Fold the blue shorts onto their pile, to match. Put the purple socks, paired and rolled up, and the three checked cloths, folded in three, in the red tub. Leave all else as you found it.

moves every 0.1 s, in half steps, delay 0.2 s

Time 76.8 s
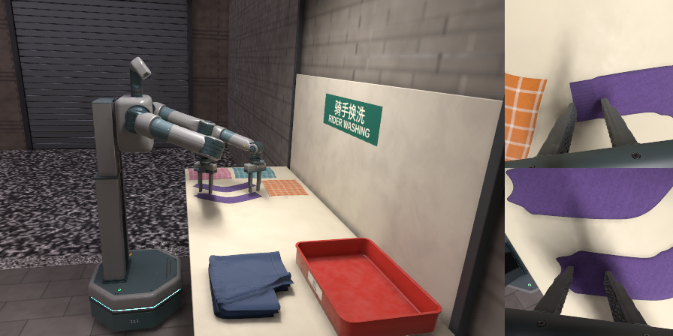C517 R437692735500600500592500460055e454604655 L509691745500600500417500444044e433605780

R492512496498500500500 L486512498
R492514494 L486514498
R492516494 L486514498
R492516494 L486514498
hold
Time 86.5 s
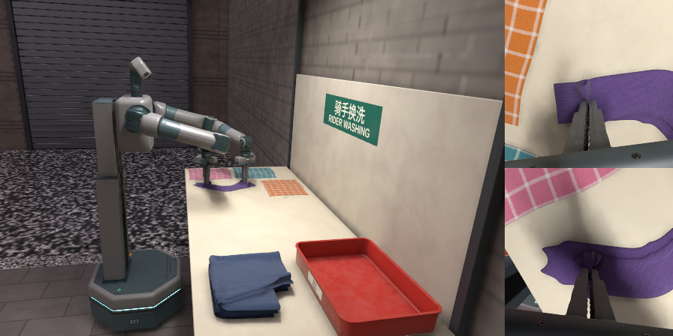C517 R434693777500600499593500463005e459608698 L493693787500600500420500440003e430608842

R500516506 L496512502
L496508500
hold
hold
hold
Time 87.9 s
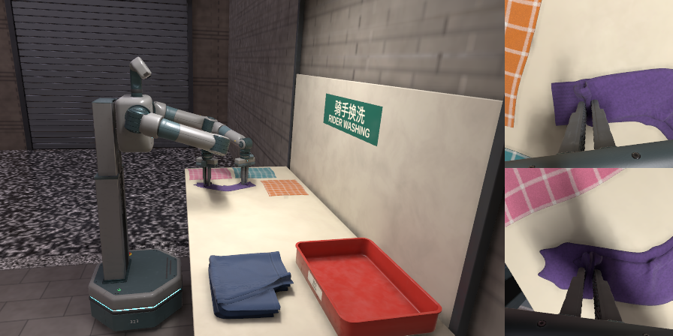C517 R434696778500600499593500464020e458610699 L493696788500600500420500440016e429609842

R482500506 L510498508
R482500506502500500514 L512500508500500500511
R480498506 L512500508
R480498506500500500513 L512500510502500500511
R480500506 L510498510
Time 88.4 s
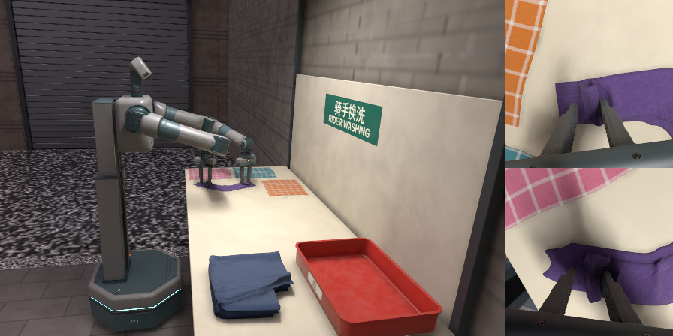C517 R431696779500600500593500464059e458611701 L496696790500600500420500440050e430609841

R482500506 L510496510
R486498504 L508494508500502498500
R490494502 L506488506
R494490500 L504484504
R496488500500500500503 L504480504
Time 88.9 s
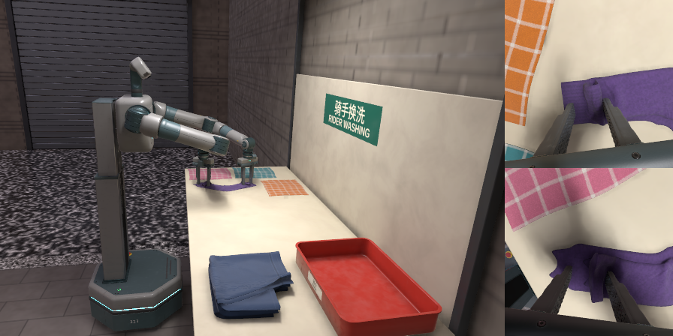C517 R428696780500600500593500464060e458612703 L498696792500600500420500440050e430609840

R498488500 L502480502
R498490500 L502480502
R498490498 L502482502
R498490498 L500484502
L500488502
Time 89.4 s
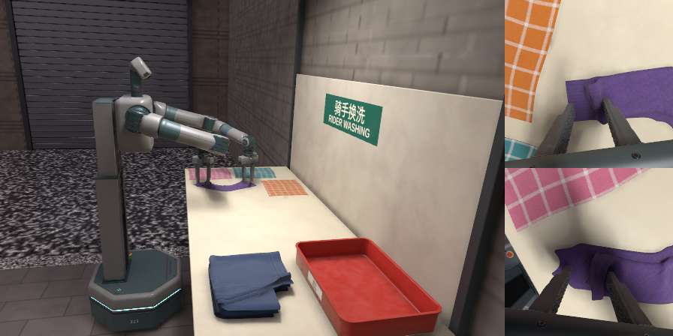C517 R428694780500600500593500464063e458611703 L499692792501600500420501441050e430607841

R498494500 L498490500
hold
hold
L498496500
hold
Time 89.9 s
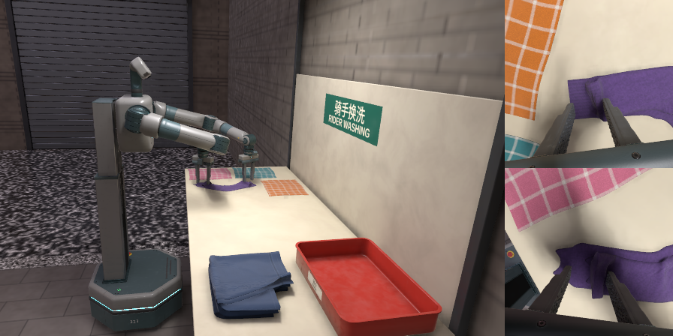C517 R428693780500600500593500464063e458610703 L499691792501600500420501441050e431606841

R498498498
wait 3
R498502500
R500504500
R500506500
R500506498
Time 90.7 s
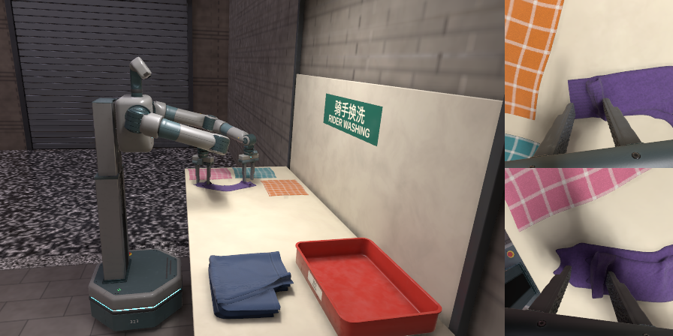C517 R428694780500600500593500464063e458610703 L499690793501600500420501441050e431606841

R498506498
R498506498
hold
hold
R498500500
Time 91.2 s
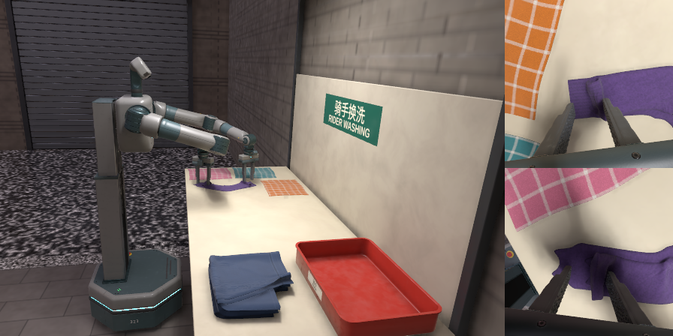C517 R428695780500600500593500464063e458611703 L499690793501600500420501441050e431606841

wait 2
R498500500
R500504498
R500506498
R498508498
R498508500
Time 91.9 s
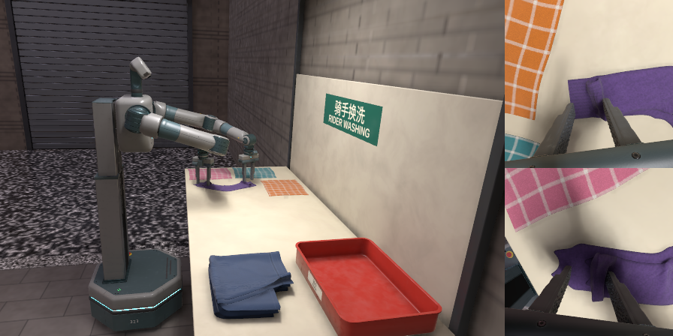C517 R428696780500600500593500464063e457612703 L499690793501600500420501441050e431606841

R498508500
R498508500
R498508498
R498506498
hold
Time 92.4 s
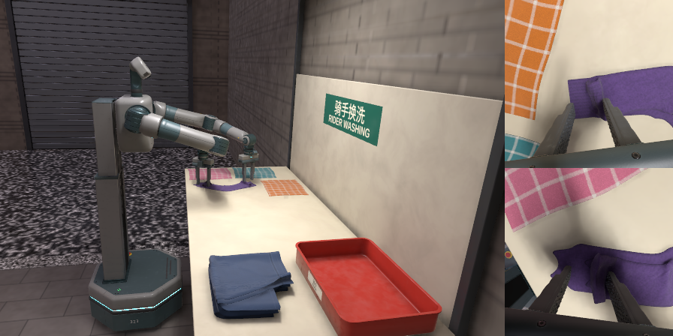C517 R428697780501600500593499464063e457612703 L499690793501600500420501441050e431606841

R498506498500500502495
R502504498
R502504496500500502493
R504504496
R504504496500500502494
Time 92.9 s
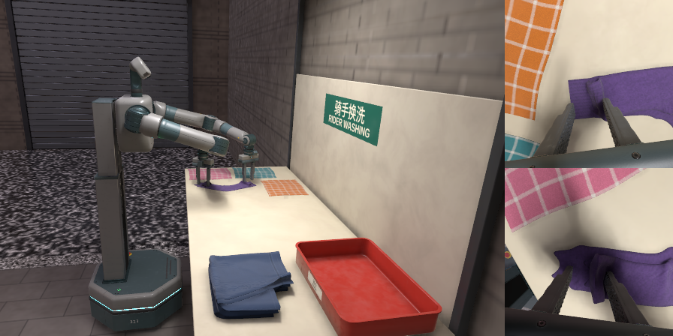C517 R429697780501600500593499464051e457612703 L499691793501600500420501441050e431606841

R506506496
R506506496500500502494
R506506494
R506504494502500500494
R508504494
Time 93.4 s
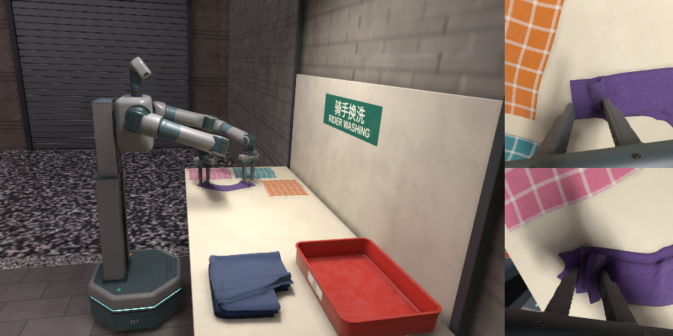C517 R430697780501600500593499464033e457612702 L499690793501600500420501441050e431606841

R506504494500500500493
R506504496
R506504496500500502494
R506506496
R506506496500500502494
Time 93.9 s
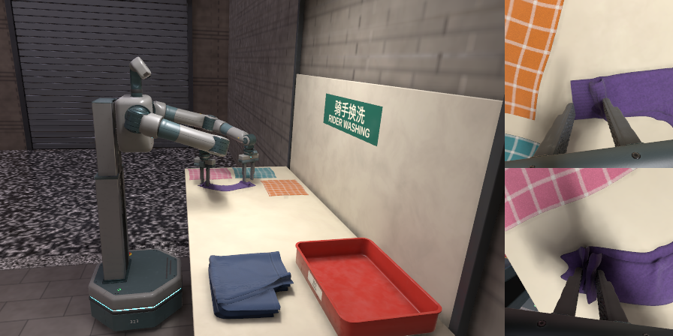C517 R431697779501600500593500464019e458612701 L499690793501600500420501441050e431606841

R508506494500500500500
R508506494500500500495
R508504494
R508504494
R508506494
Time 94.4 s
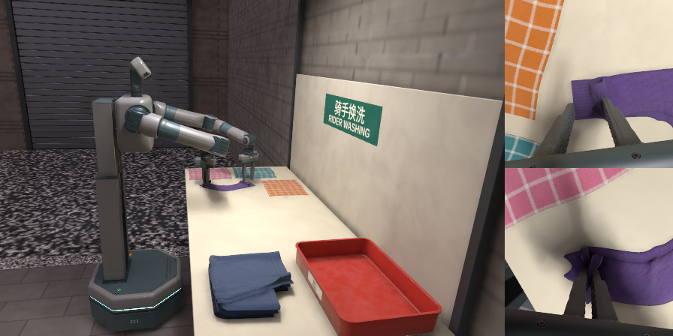C517 R433697778500600500593500464009e458611700 L499690793501600500420501441050e431606841

hold
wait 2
R502504498
hold
R500506498
hold
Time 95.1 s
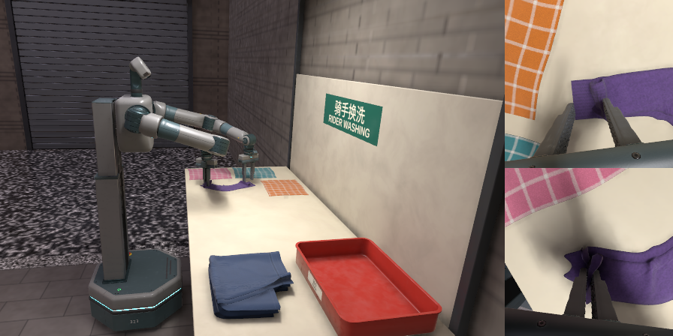C517 R434697778500600500593500464009e458611699 L499690793501600500420501441050e431606841

hold
R504492494500498500500 L496486504498496500500
R510476488500496500500 L494472510496494500500
R520452482500492500500 L490452516492488500500
R526428476500488500500 L486436522488486500500
R530416472500488500500 L484424522486484498500
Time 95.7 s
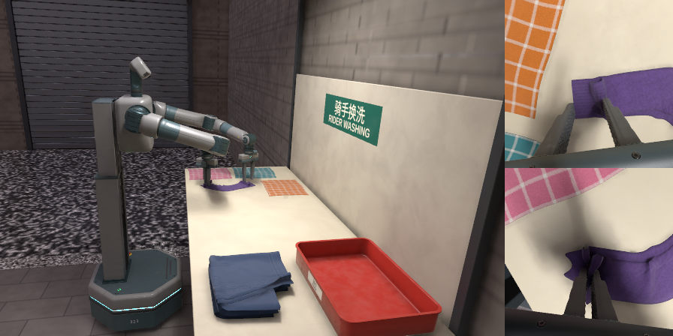C517 R436694777500600500594500466009e459609697 L499688794501600498421499438050e430605844

R530412468500486500500 L480424524486482498497
R532412466500486500500 L480426520486482500500
R534412464498486500500 L480430516484482500500
R536414462498486500500 L480432512484482500500
R536416460498484500500 L478436510482480500500
